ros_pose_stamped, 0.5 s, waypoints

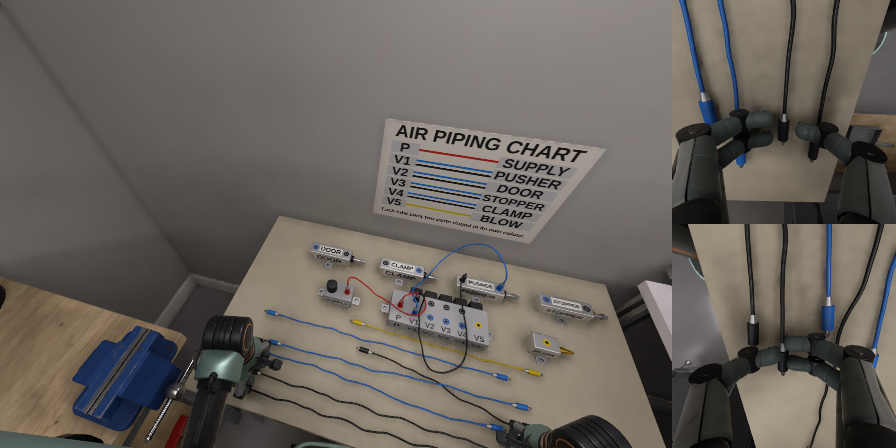R 198 -352 12, 0 0 -100, 98 -17 0, 3, tips 0 -12 128, 12 8 130, -12 9 130. L 305 219 7, 0 0 -100, -98 18 0, 21, tips 0 20 130, 12 -18 131, -12 -18 130. Base. Camera 129 6 770, 66 7 -75, 10 -100 0
right_pose: {position: {x: 0.1977, y: -0.3518, z: 0.0124}, orientation: {x: 0.766, y: 0.643, z: 0.001, w: 0.000}}
right_gripper: {position: 0.0033}
right_thumb: {thumb_x: 0.0000, thumb_y: -0.0118, thumb_z: 0.1281}
right_index: {index_x: 0.0115, index_y: 0.0078, index_z: 0.1301}
right_middle: {middle_x: -0.0115, middle_y: 0.0094, middle_z: 0.1304}
left_pose: {position: {x: 0.3048, y: 0.2188, z: 0.0072}, orientation: {x: 0.639, y: -0.769, z: -0.001, w: 0.001}}
left_gripper: {position: 0.0211}
left_thumb: {thumb_x: 0.0000, thumb_y: 0.0199, thumb_z: 0.1298}
left_index: {index_x: 0.0115, index_y: -0.0184, index_z: 0.1307}
left_middle: {middle_x: -0.0115, middle_y: -0.0183, middle_z: 0.1304}
base: {forward: 0.0000, left: 0.0000, turn_left: 0.000}

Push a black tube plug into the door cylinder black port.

right_pose: {position: {x: 0.1978, y: -0.3518, z: 0.0124}, orientation: {x: 0.766, y: 0.643, z: 0.000, w: 0.001}}
right_gripper: {position: 0.0000}
right_thumb: {thumb_x: 0.0000, thumb_y: 0.0025, thumb_z: 0.1179}
right_index: {index_x: 0.0115, index_y: -0.0050, index_z: 0.1223}
right_middle: {middle_x: -0.0115, middle_y: -0.0045, middle_z: 0.1224}
left_pose: {position: {x: 0.3038, y: 0.2188, z: -0.0039}, orientation: {x: 0.639, y: -0.769, z: 0.000, w: 0.001}}
left_gripper: {position: 0.0214}
left_thumb: {thumb_x: 0.0000, thumb_y: 0.0200, thumb_z: 0.1301}
left_index: {index_x: 0.0115, index_y: -0.0183, index_z: 0.1308}
left_middle: {middle_x: -0.0115, middle_y: -0.0182, middle_z: 0.1312}
base: {forward: 0.0002, left: 0.0000, turn_left: 0.000}
